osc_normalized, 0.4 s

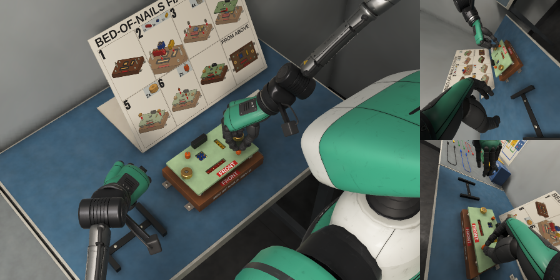R 407 -115 87, 2 2 -100, 71 70 3, 0, tips 15 38 124, 17 53 125, 6 44 67, -10 40 60, -21 40 54. L 462 164 140, 44 1 -90, -17 98 -7, 46, tips 15 -17 124, 24 -78 126, 6 -78 126, -10 -40 66, -22 -39 60. Camera -102 498 1156, 42 -43 -80, -73 -68 -1

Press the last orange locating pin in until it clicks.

[0.000, 0.001, -0.011, 0.000, 0.000, 0.000, 1.00, 0.000, 0.000, 0.000, 0.000, 0.000, 0.000, 0.000, 0.000, 0.000, 0.000, 0.000, 0.000, 0.000, 0.000, 0.000, 0.000, 0.000, 0.000, 0.000, 0.000, 0.000, 0.04, 0.000, 0.000, 0.000, 0.000, 0.000, 0.000, 0.000, 0.000, 0.000, 0.000, 0.000, 0.000, 0.000, 0.000, 0.000]
